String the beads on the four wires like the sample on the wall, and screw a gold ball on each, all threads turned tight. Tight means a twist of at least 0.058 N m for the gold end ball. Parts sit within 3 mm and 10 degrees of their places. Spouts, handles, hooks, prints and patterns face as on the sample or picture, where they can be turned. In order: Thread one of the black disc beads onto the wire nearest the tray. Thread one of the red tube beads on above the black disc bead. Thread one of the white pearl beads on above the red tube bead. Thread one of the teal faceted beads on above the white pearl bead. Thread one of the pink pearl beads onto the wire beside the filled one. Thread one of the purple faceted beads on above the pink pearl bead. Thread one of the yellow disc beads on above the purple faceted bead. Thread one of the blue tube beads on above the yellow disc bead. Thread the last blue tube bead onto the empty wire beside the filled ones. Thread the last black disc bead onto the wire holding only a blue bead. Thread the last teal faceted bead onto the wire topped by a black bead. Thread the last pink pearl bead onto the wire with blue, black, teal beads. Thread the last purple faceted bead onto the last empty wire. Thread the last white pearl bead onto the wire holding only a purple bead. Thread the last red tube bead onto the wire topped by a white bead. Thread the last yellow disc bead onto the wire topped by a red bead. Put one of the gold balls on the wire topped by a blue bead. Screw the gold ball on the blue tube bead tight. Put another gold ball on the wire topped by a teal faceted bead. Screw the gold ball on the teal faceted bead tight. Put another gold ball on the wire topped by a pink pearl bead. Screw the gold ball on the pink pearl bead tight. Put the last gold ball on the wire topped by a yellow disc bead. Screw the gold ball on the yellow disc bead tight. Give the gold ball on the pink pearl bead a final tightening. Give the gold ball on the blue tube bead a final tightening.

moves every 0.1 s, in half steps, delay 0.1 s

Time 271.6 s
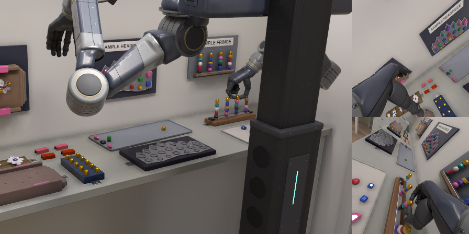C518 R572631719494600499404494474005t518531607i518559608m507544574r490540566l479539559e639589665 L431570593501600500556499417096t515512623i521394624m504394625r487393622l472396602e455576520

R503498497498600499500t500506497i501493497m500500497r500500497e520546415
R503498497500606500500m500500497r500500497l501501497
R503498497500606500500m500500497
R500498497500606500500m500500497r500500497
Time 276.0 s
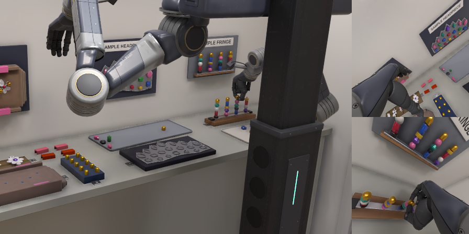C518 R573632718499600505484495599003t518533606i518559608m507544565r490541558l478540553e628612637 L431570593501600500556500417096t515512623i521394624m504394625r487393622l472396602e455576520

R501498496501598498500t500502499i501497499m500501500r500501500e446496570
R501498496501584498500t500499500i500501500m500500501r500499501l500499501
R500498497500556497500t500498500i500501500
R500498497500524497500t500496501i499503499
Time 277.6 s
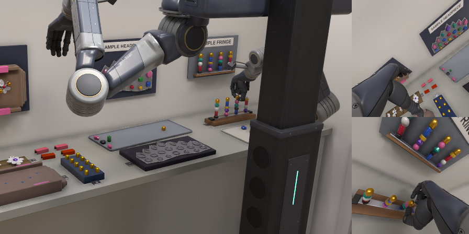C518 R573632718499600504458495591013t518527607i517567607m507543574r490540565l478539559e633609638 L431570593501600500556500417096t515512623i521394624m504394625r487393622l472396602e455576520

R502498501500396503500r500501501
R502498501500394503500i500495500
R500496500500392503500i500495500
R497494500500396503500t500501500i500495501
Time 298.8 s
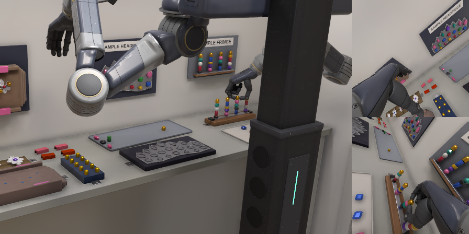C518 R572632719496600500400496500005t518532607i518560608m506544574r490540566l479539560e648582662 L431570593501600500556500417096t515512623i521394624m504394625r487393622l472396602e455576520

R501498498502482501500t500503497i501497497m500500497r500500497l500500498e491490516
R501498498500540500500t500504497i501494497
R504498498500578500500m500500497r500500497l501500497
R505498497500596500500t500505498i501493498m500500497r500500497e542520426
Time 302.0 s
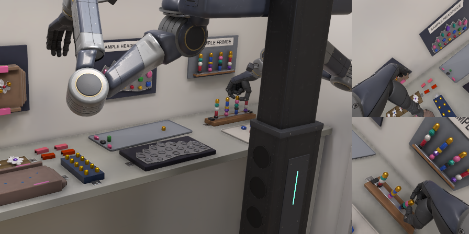C518 R573632718497600503418496558007t517531606i518563608m506543574r490540566l478539559e654584651 L431570593501600500556500417096t515512623i521394624m504394625r487393622l472396602e455576520

R497498500499406502500i500495500
R496496499500406503500t500497500i500499500
R497496497500416503500t500500498i500498498m500500499r500500499l500500499
R500498497502448501500t501503497i501497497m500500497r500500497l501500497
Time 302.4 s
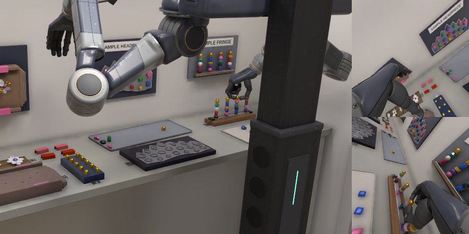C518 R572632719496600499400496492005t517532607i518560608m506543574r490540566l478539559e647580664 L431570593501600500556500417096t515512623i521394624m504394625r487393622l472396602e455576520

R501498498502508501500t501505498i501495497e507498495
R503498500500558500500t500505499i501494498m500500497r500500497e536508454
R504498498501584498500t500505498m500500497r500500497l501501497
R504498498501594498500m500500497
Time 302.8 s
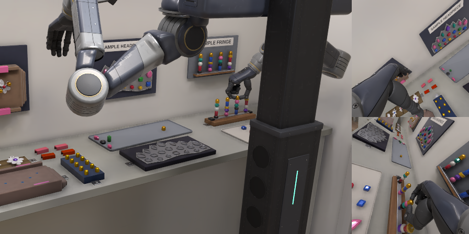C518 R572632719495600499401495491004t518532606i518559607m507543571r490540563l479539557e648580664 L431570593501600500556500417096t515512623i521394624m504394625r487393622l472396602e455576520

R503500497500590500500t501505498m500500497r500500497e522530434
R503500497500586500500i501494497m500500497r500501497l500500498e504542443
R503500497500584500500
R501500496500586500500m500500497r500501497l500500498
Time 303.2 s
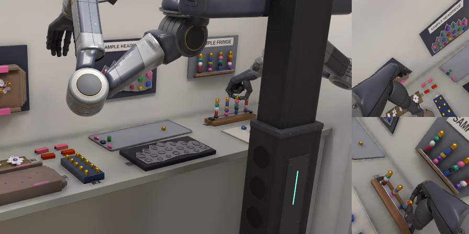C518 R573632719496600502417496556003t517533606i518559608m507544567r490540560l479540554e653586651 L431570593501600500556500417096t515512623i521394624m504394625r487393622l472396602e455576520

R500500497501588498500
R500500497501596498500
R500498497501606498500m500501498r500501499l500501499
R501500498501610498500
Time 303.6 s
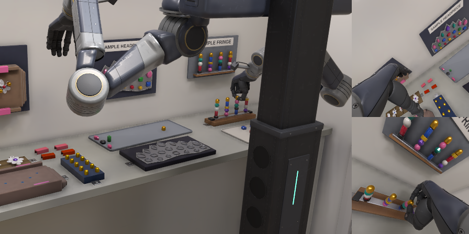C518 R573632719498600504471495596003t517533606i518559607m507544564r490541557l479540552e643600645 L431570593501600500556500417096t515512623i521394624m504394625r487393622l472396602e455576520

R503500497501608498500t502504498i501495498m500501499e403536546
R501500496501594498500t501501499i500499499m500500501
R501500496500574497500t501499500i500501500m500499501r500499500l500499501
R503500497500542497500t501497500i500502500m500499501
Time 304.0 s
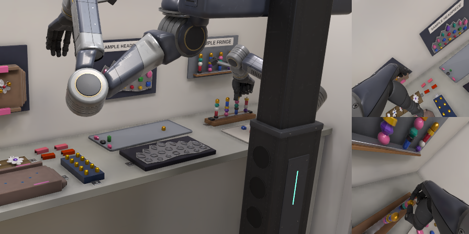C518 R573632718502600505547495588004t516533606i518559608m507545563r490542557l478541551e623609652 L431570593501600500556500417096t515512623i521394624m504394625r487393622l472396602e455576520

Rt501496501i500503500
R503500497500504500500t500495500i499504500
Rt500497500i499505500m500500505r500499504l501499503
Rm500500506l501499504
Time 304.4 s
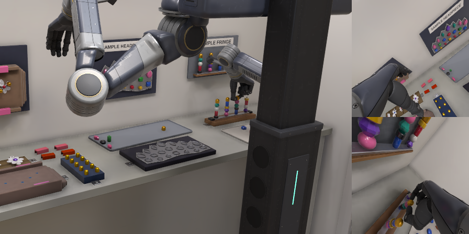C518 R573632718503600505563494577009t517529607i518563608m507544564r490541557l478540552e618609656 L431570593501600500556500417096t515512623i521394624m504394625r487393622l472396602e455576520

R502500501498494499500t501500500m500499507r500501505l501500503
R502500501498468499500m500500506r500500505l500500502e527498486
R503498500500440500500l500500502
R503498500499416502500r500499503e571494447
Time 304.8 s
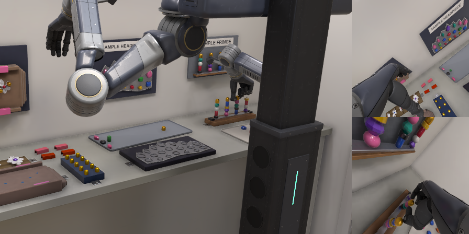C518 R573632718504600504554494584012t517528606i517566608m507543572r490541562l479540556e620609654 L431570593501600500556500417096t515512623i521394624m504394625r487393622l472396602e455576520

R502498501499400502500r500500502l500500502e586478447
R502498501502394501500e595456462
R500500500500392503500l500500502
R500500500499398502500
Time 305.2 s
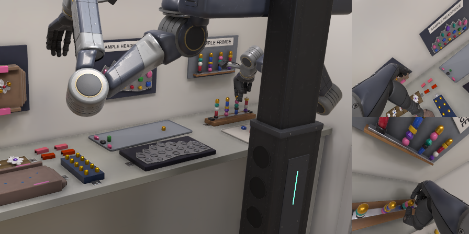C518 R573632718500600505486495599012t517528606i517566608m507543574r490540566l478539558e638604644 L431570593501600500556500417096t515512623i521394624m504394625r487393622l472396602e455576520

R502498501499406502500t500501500i500499500l501500501
R502498501500410503500t500505500i500495500
R500498503500414503500
R500496503499414502500i501495500
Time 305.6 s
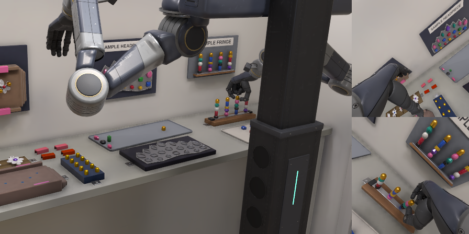C518 R573632718497600503423496563010t517529606i517565608m507543574r490540566l479539559e653587649 L431570593501600500556500417096t515512623i521394624m504394625r487393622l472396602e455576520

R499496502499408502500t500502500i501495500
R497496500500404503500i501495500
R496498499500410503500i500500499
R497498497500428503500t500500499i500498498
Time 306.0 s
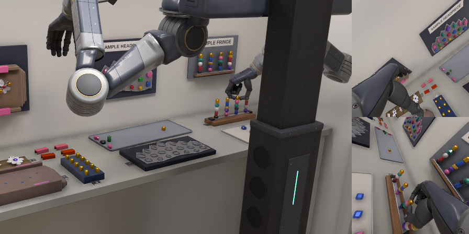C518 R573632719496600499400496500004t518532607i518560609m507543574r490540566l479539560e648581662 L431570593501600500556500417096t515512623i521394624m504394625r487393622l472396602e455576520

R500498497502476501500t500503497i501496497m500500498r500500497l500500498e488490521
R501498498501526498500t500505497i501494497m500500497
R503498497500558500500m500500497l501500497
R503498497500574500500t500505498i501493498m500500497r500500497l501500497e538516440
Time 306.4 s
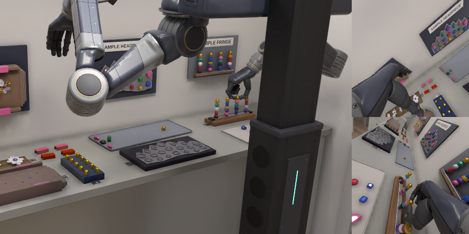C518 R572632719496600499402495479004t518533606i519559607m507543572r490540564l479539558e645579667 L431570593501600500556500417096t515512623i521394624m504394625r487393622l472396602e455576520

R503498497500570500500m500500497
R501498498500556500500t502505498m500500497r500500497l500500498
R500498500500534500500i501494497m500500497r500500497l500500498
hold
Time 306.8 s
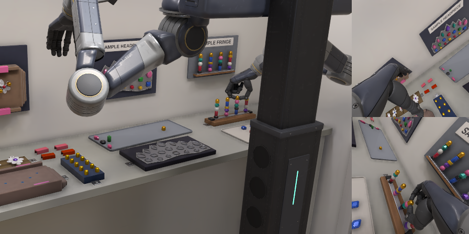C518 R572632719495600501404495529003t515533606i519558608m507543568r491540561l479539555e652583656 L431570593501600500556500417096t515512623i521394624m504394625r487393622l472396602e455576520

Rt504505497m500500497r499501497l500501498
R501500498
R501500498501504498500
R501500498501528498500m500501498r500501499l500501499e509498486
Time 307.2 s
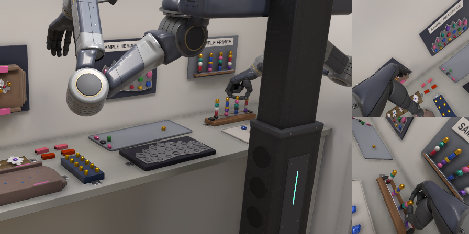C518 R572632719495600501406495534003t515533606i519558608m507544565r490541558l479540553e652583655 L431570593501600500556500417096t515512623i521394624m504394625r487393622l472396602e455576520

R503500497500550500500
R503498497502538501500
R500498497502516501500t504505497m500501499r500501499l500501499
R500498497500504500500
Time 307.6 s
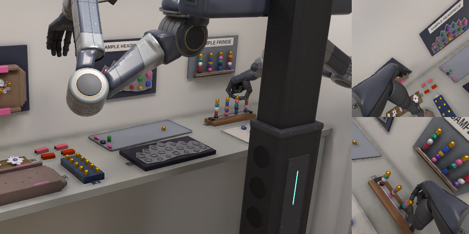C518 R573632719496600503417495556003t515533606i519559608m507544563r490541557l478541552e654584651 L431570593501600500556500417096t515512623i521394624m504394625r487393622l472396602e455576520

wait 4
Rt506507497i501493497r500501500
Rt506511494i502489494m500500501
Rt506513493i502487493
R498498496500504500500t506514492i502486492
R500498494500518500500m500500499
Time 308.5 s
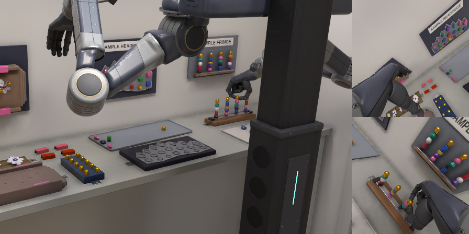C518 R573632719496600503418495557004t516533606i520558608m507545563r490543556l478542551e654584651 L431570593501600500556500417096t515512623i521394624m504394625r487393622l472396602e455576520

R500500494500536500500
R500500494500554500500i502487493
R500498494500566500500
R500498494498568499500
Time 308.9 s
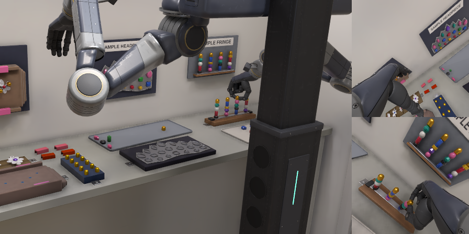C518 R573632719497600504435495576003t516533606i519558607m507545562r490543556l478542551e652588648 L431570593501600500556500417096t515512623i521394624m504394625r487393622l472396602e455576520

R498498493500570500500e449554496
R498498493501570498500t508514492i500486492
R498498496501570498500
R498498496500570500500
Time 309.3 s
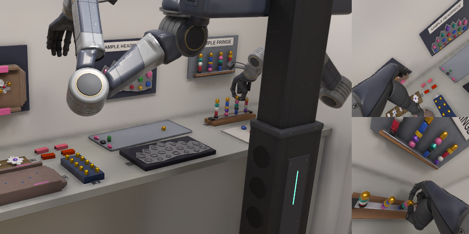C518 R574632719499600505482495598003t514534606i521558608m507545562r490543556l478542551e642600646 L431570593500600500556500417096t515512623i521394624m504394625r487393622l472396602e455576520

R498498496500568500500t509514492i503488493e436526532
R498498496500560500500
R497498497500548500500t506511494i501490495
R494498498500528500500t501504499i497496498
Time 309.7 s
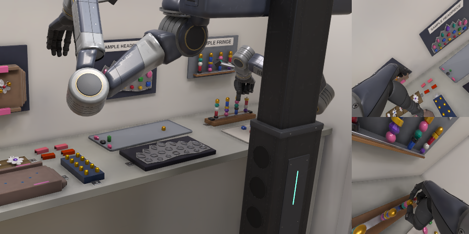C518 R574632718501600505531495595003t516534607i522558608m507545562r490543556l478542551e629607650 L431570593500600500556500417096t515512623i521394624m504394625r487393622l472396602e455576520

Rt499499500i497500500
Rt500497500i500502499
R501500498t501496499i499503499
Rt501495501i499503499
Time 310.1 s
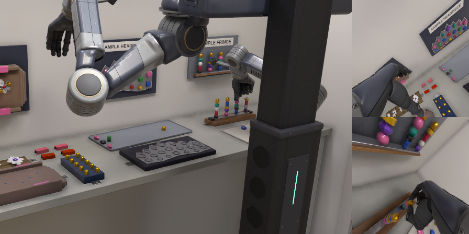C518 R573632718502600505542495591005t514532607i519560609m507545562r490543556l478542551e625608652 L431570593501600500556500417096t515512623i521394624m504394625r487393622l472396602e455576520

Rt501495500i499507500m500499505r500499502l501498502
Rt502498500i499505500m500498507r500498506l500499503
Rm500499508r500499504l501498506
Rm500500507r500499503l500499503
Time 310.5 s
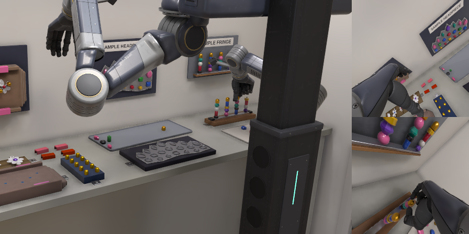C518 R573632718502600505542495591013t516527607i517566608m507544566r490542558l478541553e625608652 L431570593501600500556500417096t515512623i521394624m504394625r487393622l472396602e455576520

Rr500500502
Rl500500502
Rm499500502r500500502
Rr500500502
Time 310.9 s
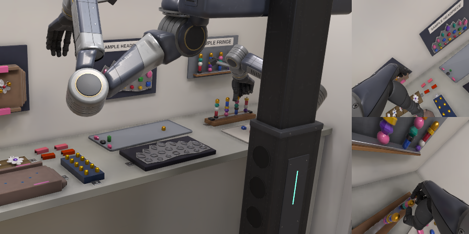C518 R573632718502600505542495591013t517527606i517567608m507544573r490541562l478540557e625608652 L431570593501600500556500417096t515512623i521394624m504394625r487393622l472396602e455576520

Rl500500502
R501496498r500500502
R495484496500496500500
R483472489500490500500l501499501
R459470471500476500500r500499501e498490521
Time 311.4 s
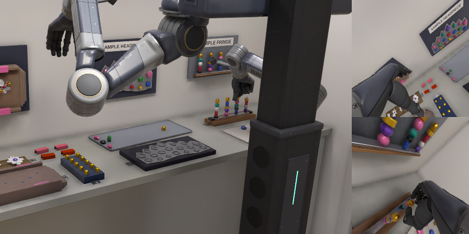C518 R573630718502600505541495591013t517527606i517567608m506544574r490541565l478540559e625607653 L431570593501600500556500417096t515512623i521394624m504394625r487393622l472396602e455576520

R434476454500462500500e496492520
R420486448500456500500e489496517
R415494446500452500500e484498516
R413500445500450500500e483498514
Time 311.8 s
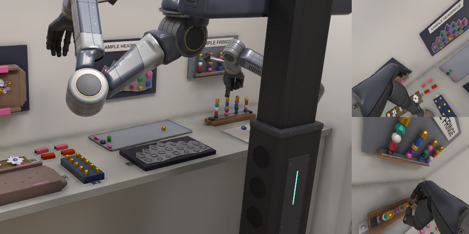C518 R560625709501600505517495598013t517527606i517567608m506544574r490540566l479539560e624606657 L431570593501600500556500417096t515512623i521394624m504394625r487393622l472396602e455576520

R414504443500450500500e481496516
R416510445499452502500e479496519
R416512445499452502500e475496521
R415514446499452502500e472496521
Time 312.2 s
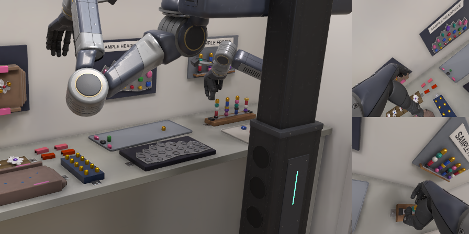C518 R540626697500600505479495598013t517527606i517567608m506544574r490540566l479539560e619605661 L431570593501600500556500417096t515512623i521394624m504394625r487393622l472396602e455576520

R415518446499452502500e471494522
R417522446499452502500e468494523
R417526446502452501500e465494523
R419534447502454501500e462492520
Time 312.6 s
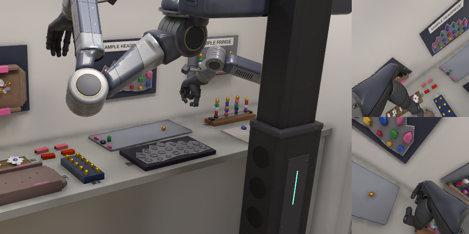C518 R520631685498600504444496583013t517527606i517567608m506544574r490540566l479539560e612604666 L431570593501600500556500417096t515512623i521394624m504394625r487393622l472396602e455576520

R424540451499456502500e462492517
R439544461499466502500e468496510
R458544472500476503500e479502503
R479534485500486503500
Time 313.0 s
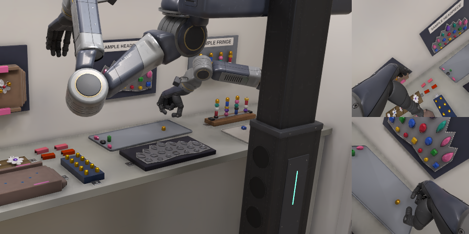C518 R504639674497600503421496561013t517527606i517567608m506544574r490540566l479539560e603602670 L431570593501600500556500417096t515512623i521394624m504394625r487393622l472396602e455576520

R494522495
R501510498499498502500
hold
hold
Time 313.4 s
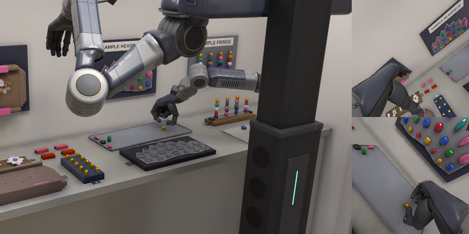C518 R500645672496600503417495555013t517527606i517567608m506544574r490540566l479539560e602603669 L431570593501600500556500417096t515512623i521394624m504394625r487393622l472396602e455576520

hold
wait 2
R502510501
R502520504502502501500
R503522503
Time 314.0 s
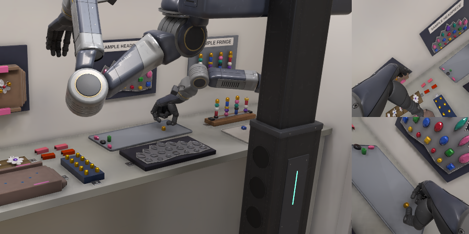C518 R500646672496600503417495555013t517527606i517567608m506544574r490540566l479539560e602603669 L431570593501600500556500417096t515512623i521394624m504394625r487393622l472396602e455576520

R503520500t501504500i501496500
R503514500t501505500i501495500
R502508501
R502504501i500495500
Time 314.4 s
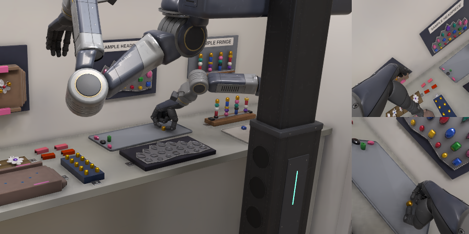C518 R500650672495600503417494556009t517530606i518564608m506544574r490540566l479539560e603605667 L431570593501600500556500417096t515512623i521394624m504394625r487393622l472396602e455576520

Ri500495500
Rt500501500i500495500
Rt500499499i500499499
Rt500502498i500498498m500500497r500501498l500500498
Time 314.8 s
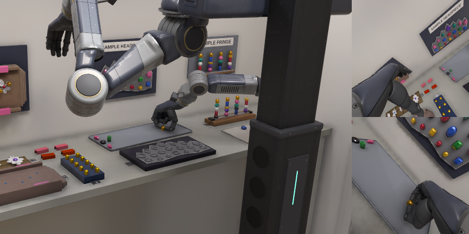C518 R500651673496600503417494556005t518532607i518560608m506544574r490540566l479539560e603605667 L431570593501600500556500417096t515512623i521394624m504394625r487393622l472396602e455576520

Rr500500497
R503496500t501504499i501496499m500500497l501500497
R506478500i501496499m500500497r500500497l501500497
R513456506500496500500t500503499m500500497r500500497
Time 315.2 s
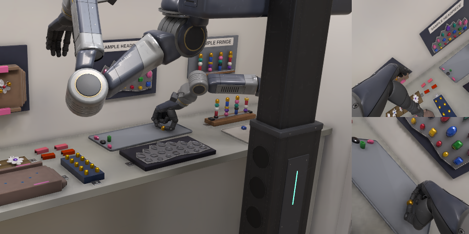C518 R500651672496600503417495556004t518533605i518560608m506544572r491540563l479539558e603605667 L431570593501600500556500417096t515512623i521394624m504394625r487393622l472396602e455576520

R537438524500488500500i501496498m500500497l500500497e537466531
R566430543500482500500m500500497r499500497e570450538
R587438552500476500500e595438530
R596450557500472500500m501500497l500501499
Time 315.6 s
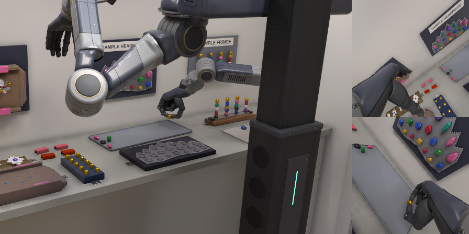C518 R508639678495600503413494549003t518533606i519559608m506544568r491540560l479539554e611598673 L431570593501600500556500417096t515512623i521394624m504394625r487393622l472396602e455576520

R599458560498470499500r500501499l500501499
R600464561498470499500
R599470563499470502500
R600474564499470502500i500495498m500501499r500501499l500501499
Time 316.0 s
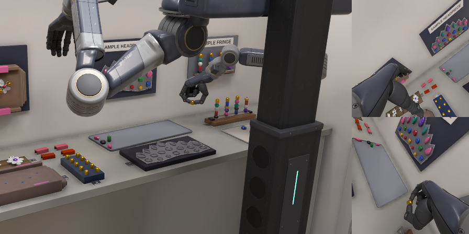C518 R529629691495600502404495529003t518533606i519559608m507544565r490541559l479540553e634582675 L431570593501600500556500417096t515512623i521394624m504394625r487393622l472396602e455576520

R600478564500470500500
R600480561500470500500
R600484561498468499500
R600488561498468499500
